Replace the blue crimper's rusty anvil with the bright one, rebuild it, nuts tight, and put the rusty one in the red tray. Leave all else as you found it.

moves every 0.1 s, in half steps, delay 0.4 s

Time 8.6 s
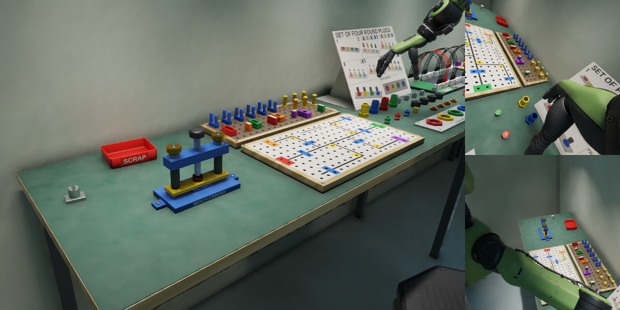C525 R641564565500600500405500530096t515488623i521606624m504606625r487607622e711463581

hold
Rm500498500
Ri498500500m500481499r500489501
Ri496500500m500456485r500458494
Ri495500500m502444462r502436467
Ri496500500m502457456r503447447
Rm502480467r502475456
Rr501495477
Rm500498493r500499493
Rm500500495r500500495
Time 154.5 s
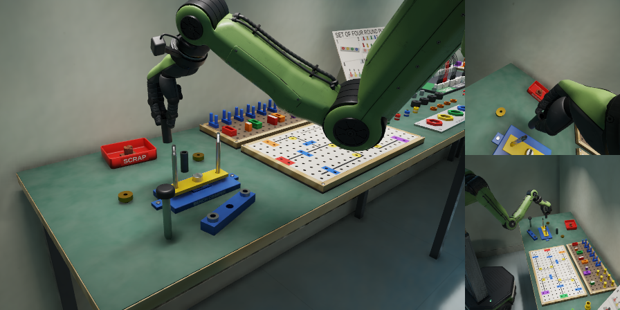C525 R468557423500600500436500577010t514533625i525558627m506557625r490540558e549543390

R499500499
hold
hold
hold
hold
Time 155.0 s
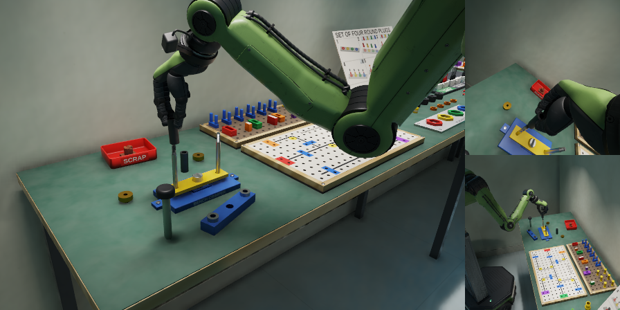C525 R472556419500600500433500575010t514533625i525558627m506557625r490542556e552545389

R503502500500504506500
R503504500501506511500
R503506500501504508500
R501512499500500503500
R500520500
R500528500500498500500
R501536499500496500500
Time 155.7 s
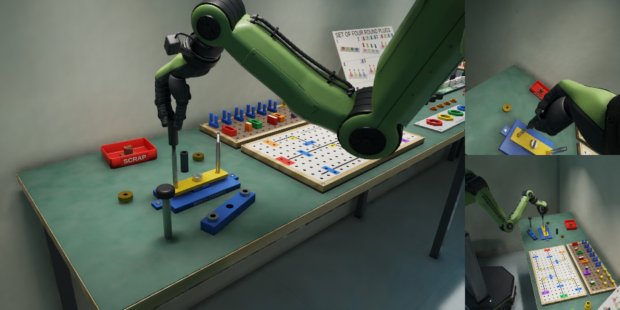C525 R472557418495600500435497576010t514533625i525558627m506557625r490542556e554545388

R501544499500494500500
R500554500500494500500t504513496i497490496r499501499
R500562500500494500500
R500558500500494503500
R501548499500496503500
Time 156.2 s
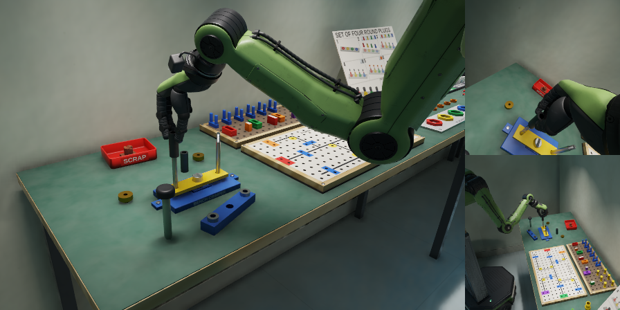C525 R472565418495600500434496575010t514533625i525558627m506557625r490542556e558547387

R500532500500496500500
R500520500
R499510499
hold
hold
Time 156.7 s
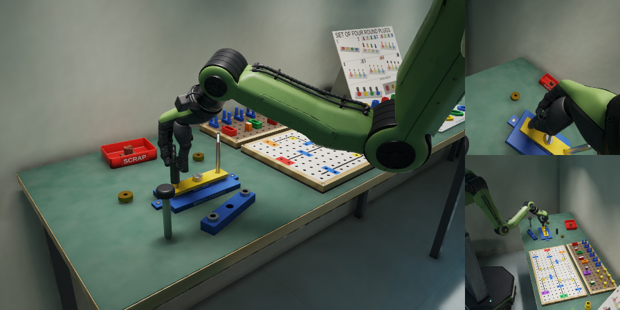C525 R472579418494600500430496571010t516533625i524559626m506557625r489543555e562549383

Rt501513496m500497498
hold
hold
R500500500t501507498i499495498m500498499
Rt501500500i500501500m500499500
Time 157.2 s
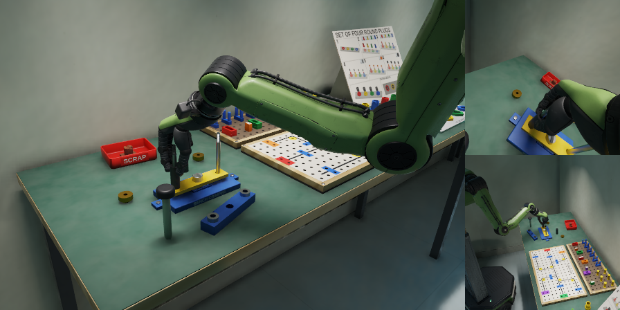C525 R472581418494600500430496571010t516533625i524559626m506557625r489543555e563549383

Rt501498500i500502500m500501500
Rt501497500i500503500m500503500
Rt500497500i500503500m500504500
Rt500493499i500509499m500508500r500499503
R500488500t500493499i499510499m500511500r500499505
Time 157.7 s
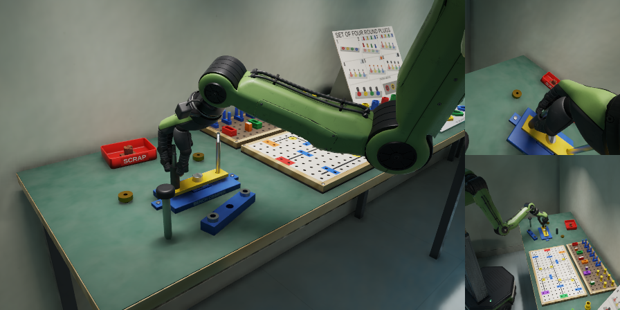C525 R472581419494600500430496571012t515531625i524560626m506557625r489543555e563549383

R501478501500502500500t500495500r500499506
R507476507500506500500i500503500m500505501r501499505
R515484513500508500500r501499505
R524498524500514497500r501499504
R532508539500518497500r500499503
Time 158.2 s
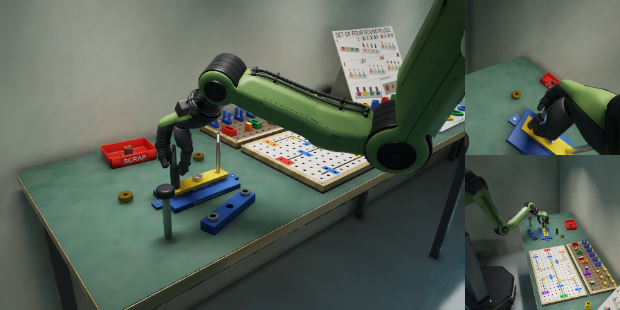C525 R472580419494600500430496571029t516524624i524569625m507567625r489542559e563549383

R533512556500524497500
R528514571500528497500
R513514579498528496500
R498514581498524496500
R481514576500516497500
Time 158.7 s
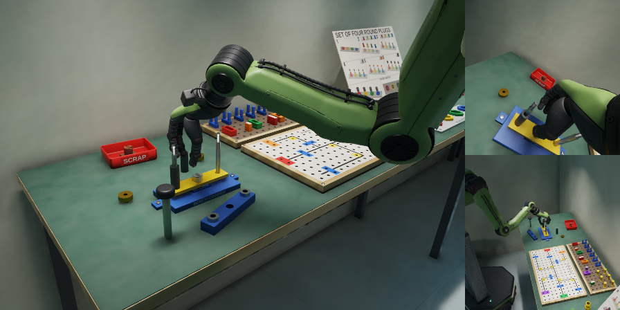C525 R478578426495600501439497579033t515523625i524571626m507570626r490540565e565547388

R472510568500510497500
R473506551500504497500
R481502534
R493500517
hold
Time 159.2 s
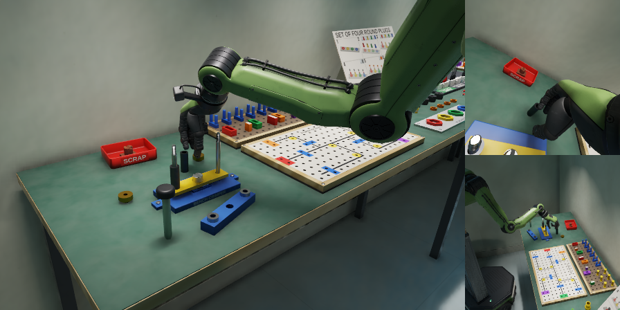C525 R478583446499600500457500590033t515523625i524571626m507570626r490540566e560542397

R501498501500500500500
hold
hold
R494512495500496500500t500505500i500495500m500495500
R490524494500492500500t500506500i500494500m500494500
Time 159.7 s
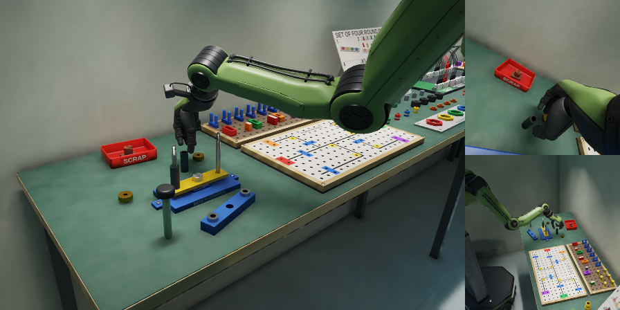C525 R474583452500600500458500591033t515523625i524571626m507570626r490540566e553539400

R491526495500492500500i500494500m500494500
R497522497500494500500t499505500i500494500m500494500
R499514499t499505500i500494500m500494500
Rt500505500i500494500m500494500
R500500500t500505500i500494500m500494500
Rt500501500i500499500m500494500
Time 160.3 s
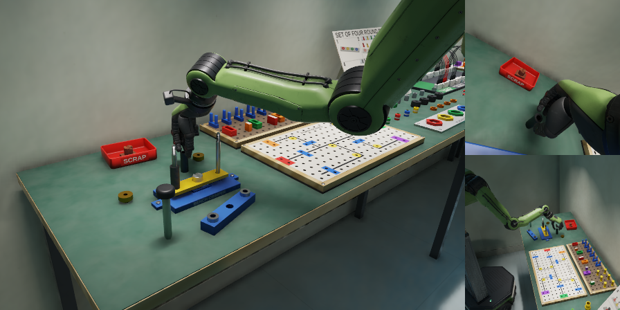C525 R473587451500600500454500589022t516528625i524565626m507565626r490540566e552540398

Rt500503499i499497499m500498499
R500498500t501508498i499496498m500498498
R501486499500502500500t501512496i499494498m499497497r500500497
R503468497500504500500t501511497
R515450489500510500500r500500497
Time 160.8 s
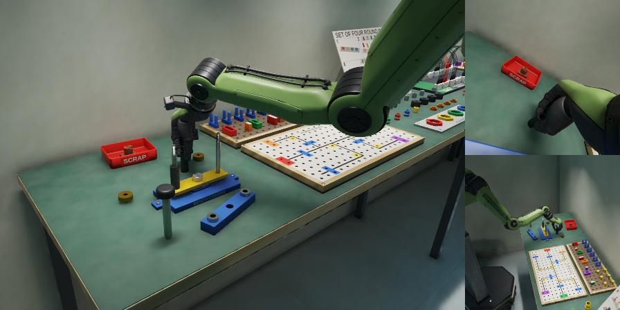C525 R473589451500600500453500588012t515531625i525559626m507557626r490540566e552540398

R527434479500514500500i498493498r500500497
R541420469500516500500t501511497m500496499
R547414464500520500500t501512497i498492498r500500497
R549416463500522500500t502513496m500495498r500501497
R546422463499520499500
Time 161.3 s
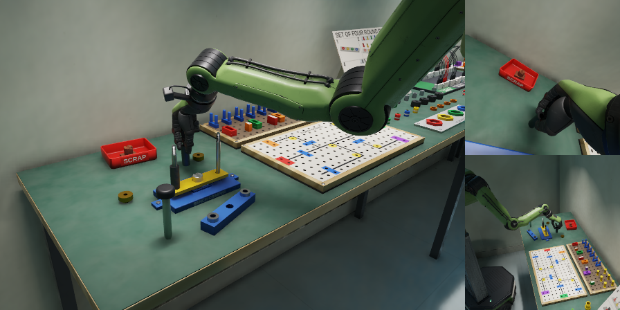C525 R474583450500600500457500590010t515533624i525559626m506557625r490540563e553540399

R542440465499516499500t502512496i498492497r500501498
R538462469499514499500r500501498
R531484477
R522500484
R511504491r500501499
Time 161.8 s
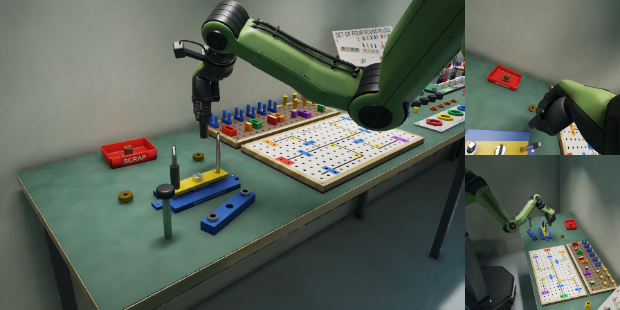C525 R486561441500600500473499596009t515534624i524559626m506557625r490541558e562539403

hold
hold
hold
hold
hold
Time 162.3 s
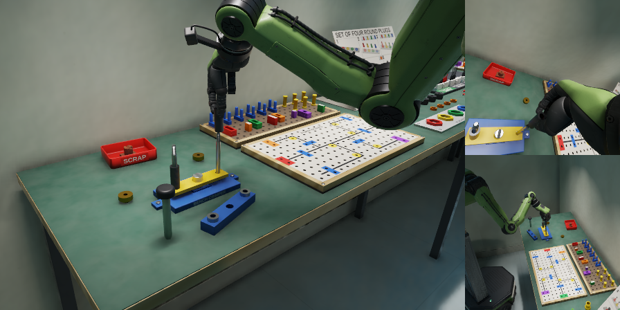C525 R493556436500600500480500598010t515533624i524559626m506557625r490542556e566539403

hold
R500500500502502507500
R501502501504504511500
R503506500503500508500
R501512499
R499520499500496500500
R499528499500494500500
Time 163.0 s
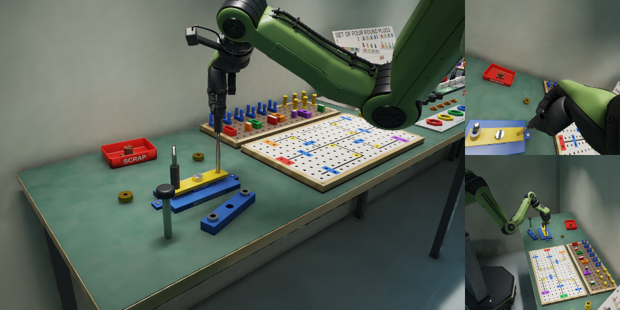C525 R493557436497600501481498598010t515533624i524559626m506557625r490543556e567539403

R500536500500492500500
R501544499500490500500t500512496i499491497m500496498
R501554499500486500500
R500562500500484500500
R500558500500484500500
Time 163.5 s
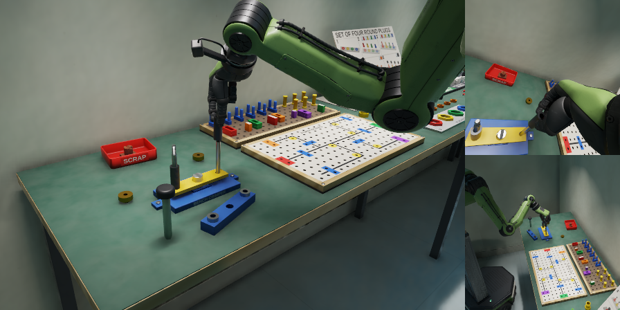C525 R493562436495600502477497597010t515533624i524559626m506557625r490543556e571539402

R500546500500488503500
R499534499499492501500t503512497
R501522499500494500500t503510498i498493498m500496499
R500510500
R500502500
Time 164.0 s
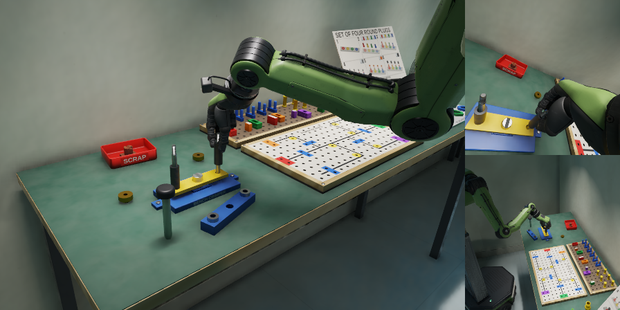C525 R493577436495600501465497594009t513533624i525558626m506557625r490543556e577542398

Rt502511497
hold
Rt501508498i498494498m500497499
R500500500t500503499i499498499m500499499
R500502500t500499500i500501500m500501500
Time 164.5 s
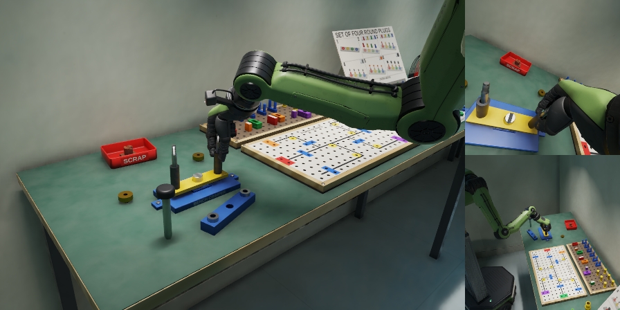C525 R493581436494600501461497592010t514533625i525559626m506557626r490543556e579542397

Rt500498500i500502500m500502500
Rt500497500i500503500m500504500
Rt500496500i500504500m500505500
R500498500t501490500i500512500m500513500r500498504
R499486499500504500500t501485500i500516500m500517500r500497506
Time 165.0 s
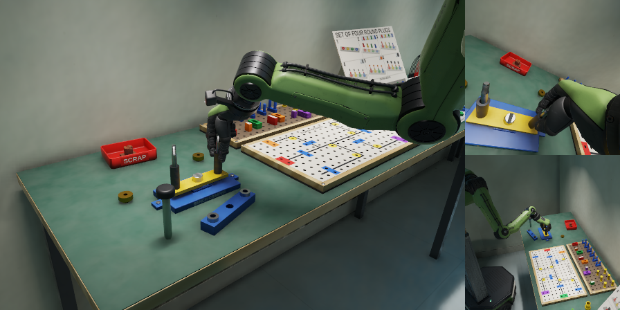C525 R493581436494600501461497592012t514532625i524560626m506558626r490543556e579542396

R498474496t501489499i499513499r500498508
R494472489501500499500
R487480481500492497500r500500504
R481492464500480497500t500499500
R479502452500472497500r500500502
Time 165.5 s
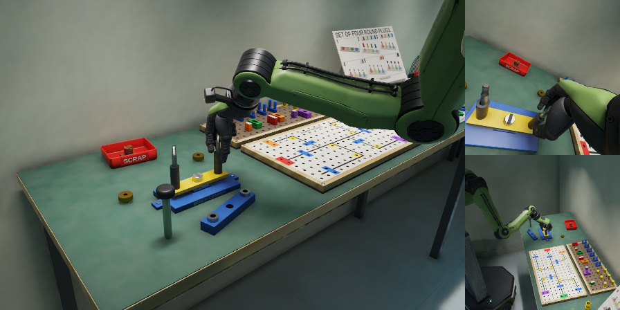C525 R493579436494600501463497593039t515520625i524574626m506573626r490540560e578542397

R484510446501468496500
R491520441501466496500
R507542437501466493500
R522550436501468493500
R540548439502470494500
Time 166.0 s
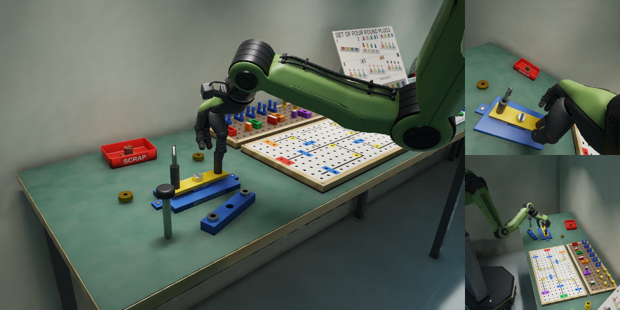C525 R490576427496600501449497586047t515516624i523578625m506578626r490541566e576544394

R549544447503474497500
R542534462503482497500
R528524477500490497500
R513512488
R504504496500498500500
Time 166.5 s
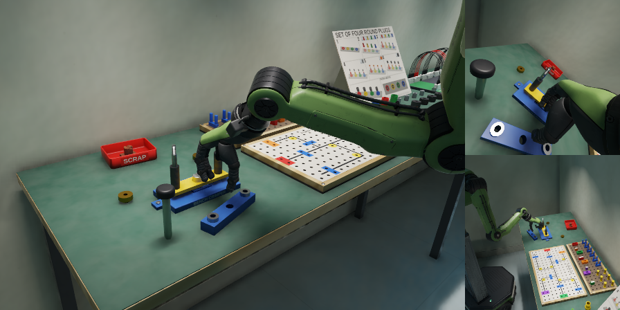C525 R496587412502600503425499567047t515516624i523578625m506578626r490540566e584548382

hold
hold
hold
R495512490500496500500t500505500i500495500m500495500
R492522485500490500500
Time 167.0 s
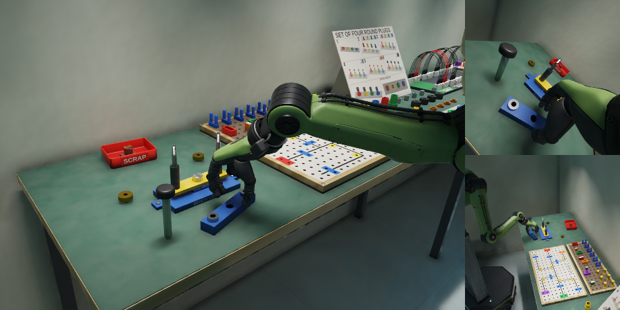C525 R501591407503600504421500561047t515516624i523578625m506578626r490540566e592547378

R494526489501492499500t500505500m500494500
R498522496500496500500t500504500i500495500m500494500
R500514500500498500500t500504500m500494500
Ri500495500m500494500
Rt500504500i500495500m500500499
Rt500504500
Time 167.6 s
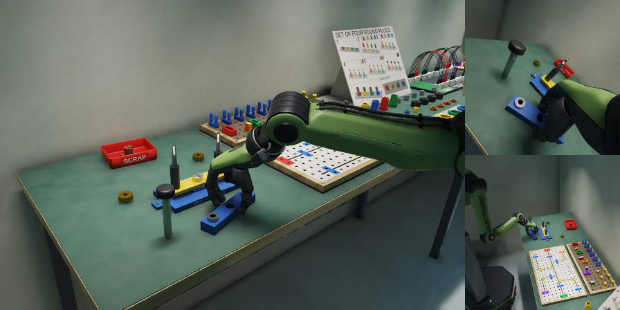C525 R500595405503600504418500557038t515520624i523573625m506573626r490540566e591548376

Rt500501500i501500500m500498499
Rt500505499i500498499m500495499r500500499
Rt501509498i499495499m500492499r500500497
R499498499t501513497i499493498m500492498
R499486499m500493498r500500497
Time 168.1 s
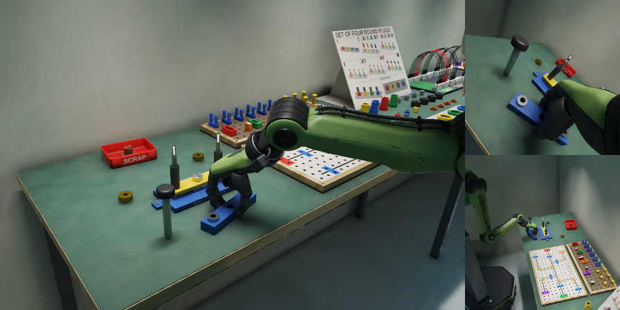C525 R500596405503600504417500556030t515524625i524569626m506569625r490540566e591548375

R499472501500504500500t501513497i499493499m500493498r500500497
R491454510500508500500i499494499
R481436521500512500500r500500497
R474422530503516500500r500500497
R468416536503520500500
R467414540501522499500r500501497
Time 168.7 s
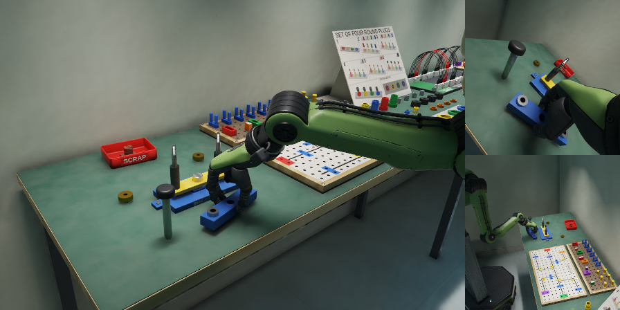C525 R500593406503600504419500558028t515524624i524567625m507567625r490541562e591548376

R467416540501520499500
R467428540503518500500
R467446540503514500500m499492497r500501499
R468466539501510499500
R471482536503506500500
